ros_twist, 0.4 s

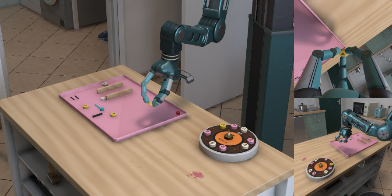R 417 293 106, 48 42 -77, 44 65 63, 18, tips 0 -17 152, 14 8 152, -17 10 152. Base. Camera 684 1746 860, -15 -88 -45, -98 18 -2

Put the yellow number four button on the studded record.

twist: {linear: {x: -0.070, y: 0.079, z: -0.010}, angular: {x: -0.91, y: -0.17, z: 1.43}}
gripper: {position: 0.003}
thumb: {thumb_x: 0.000, thumb_y: 0.000, thumb_z: 0.000}
index: {index_x: 0.000, index_y: 0.000, index_z: 0.000}
middle: {middle_x: 0.000, middle_y: 0.000, middle_z: 0.000}
cmd_vel: {linear: {x: 0.000, y: 0.000}, angular: {z: 0.000}}
